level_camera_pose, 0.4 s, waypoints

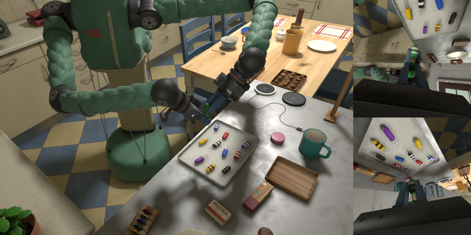R 73 586 667, 64 74 18, -33 5 94, 17. L 89 537 675, -67 69 -28, 34 -6 -94, 17. Camera 1615, -4 65 76, 100 6 0
R518647417564574518467505594017 L522634419433569472534494406017

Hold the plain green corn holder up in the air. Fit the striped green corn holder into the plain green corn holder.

R518642417565574519467505594000 L522635419433569472534495406000
